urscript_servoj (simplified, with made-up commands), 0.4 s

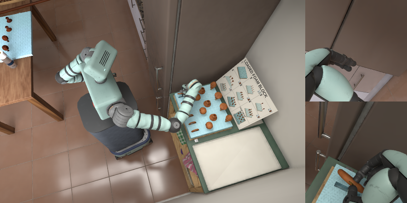R joints 60 43 -45 80 -125 102 124, 500 -157 941, -31 -17 -93, 32 90 -28, 0, tips 15 29 90, 16 46 91, 5 37 56. L joints -57 17 0 109 6 0 -6, 83 384 692, 17 29 -94, -98 8 -16, 81, tips 13 10 103, 18 -89 104, 3 -90 105. Torso joints 286. Base. Camera 65 -663 2216, 15 39 -91, 90 -43 -3
right: servoj([1.0404, 0.7427, -0.7793, 1.3881, -2.1848, 1.7770, 2.1694])
right: rq_move(255)
right: set_thumb([0.015, 0.029, 0.090])
right: set_index([0.016, 0.046, 0.091])
right: set_middle([0.005, 0.037, 0.056])
left: servoj([-0.9995, 0.3016, 0.0015, 1.9019, 0.1006, -0.0064, -0.0979])
left: rq_move(0)
left: set_thumb([0.013, 0.010, 0.103])
left: set_index([0.018, -0.089, 0.104])
left: set_middle([0.003, -0.090, 0.105])
set_torso([0.286])
set_base([0.000, 0.000, 0.0000])

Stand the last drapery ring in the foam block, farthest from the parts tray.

right: servoj([1.3231, 0.5860, -1.1340, 1.0770, -2.2628, 2.0073, 1.9202])
right: set_thumb([0.015, 0.031, 0.089])
right: set_index([0.017, 0.044, 0.091])
set_base([0.000, 0.000, -0.0001])
